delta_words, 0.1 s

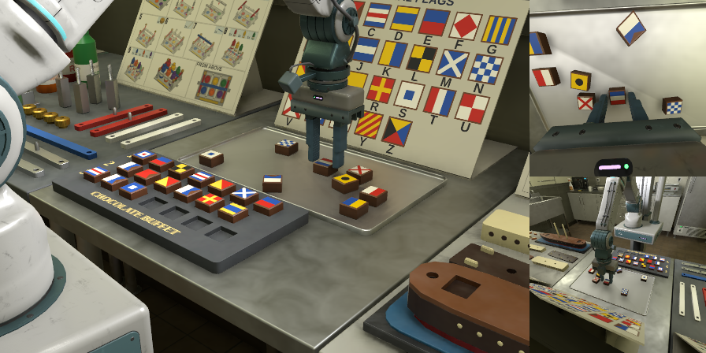R 95 391 961, 1 100 0, -77 0 64, 38. Camera 423, -1 41 91, 100 2 0

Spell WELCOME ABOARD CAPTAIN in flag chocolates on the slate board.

R left 1 down 7
